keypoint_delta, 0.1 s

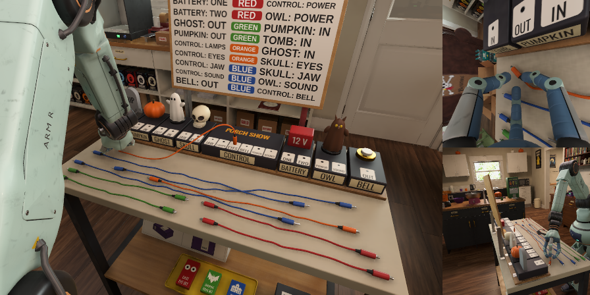R -349 455 702, -39 67 63, 34 74 -58, 22, tips 0 -19 147, 17 9 147, -16 9 146. Base. Camera 491, 0 56 83, 100 0 0

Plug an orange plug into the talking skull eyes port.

R497501505499496502502503497t500500500i500500500m500500500 B500500500
